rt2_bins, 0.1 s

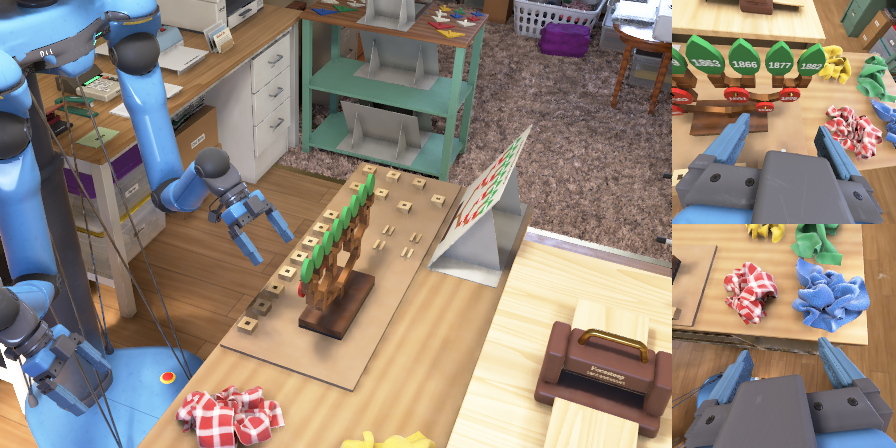R 389 -428 167, 61 16 -78, 26 -97 0, 94. L 546 5 242, 73 -17 -67, -22 -97 0, 94. Base. Camera 1135 -1088 1204, -30 75 -59, 92 39 3

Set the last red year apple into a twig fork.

0 128 128 128 128 128 128 0 126 129 129 128 126 126 1 128 128 128
